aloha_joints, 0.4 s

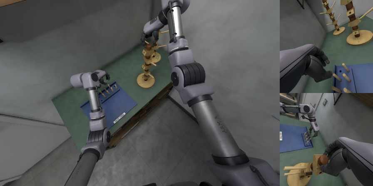R joints 83 0 38 36 -105 -57, 703 -172 380, 0 0 -100, 32 95 0, 26, tips 13 25 124, 22 69 126, 5 63 125, -12 43 56, -28 40 50. L joints 36 -6 84 17 -81 -24, 661 151 156, 10 -11 -99, -85 50 -14, 23, tips 15 -28 124, 22 -66 125, 5 -66 125, -11 -40 66, -27 -38 59. Torso joints 510. Base. Camera 221 -13 752, 43 -9 -90, -21 -98 0
[0.634, -0.106, 1.468, 0.298, -1.415, -0.427, 0.24, 0.015, -0.028, 0.124, 0.022, -0.066, 0.125, 0.005, -0.066, 0.125, -0.011, -0.040, 0.066, -0.027, -0.038, 0.059, 1.450, 0.003, 0.670, 0.629, -1.826, -0.988, 0.27, 0.013, 0.025, 0.124, 0.022, 0.069, 0.126, 0.005, 0.063, 0.125, -0.012, 0.043, 0.056, -0.028, 0.040, 0.050, 0.510, 0.000, 0.000, 0.000]

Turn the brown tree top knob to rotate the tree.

[0.640, -0.113, 1.432, 0.215, -1.426, -0.437, 0.23, 0.015, -0.028, 0.124, 0.022, -0.066, 0.125, 0.005, -0.067, 0.125, -0.012, -0.040, 0.065, -0.027, -0.038, 0.059, 1.450, 0.001, 0.673, 0.629, -1.828, -0.984, 0.33, 0.014, 0.021, 0.124, 0.023, 0.074, 0.125, 0.005, 0.069, 0.125, -0.012, 0.043, 0.057, -0.028, 0.040, 0.051, 0.510, 0.000, 0.000, 0.000]
